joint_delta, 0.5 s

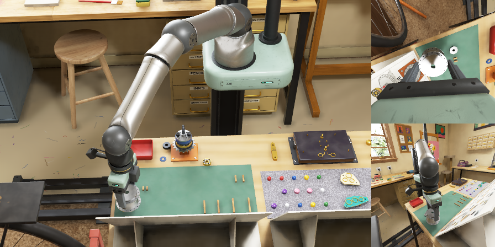R joints 34 62 7 51 -7 68 -103, 639 -361 82, 0 0 -100, -97 26 0, 73. Torso joints 531. Base. Camera 1534 -172 1266, -70 -1 -71, 2 100 -3

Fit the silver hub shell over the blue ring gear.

R507334506675508490522494
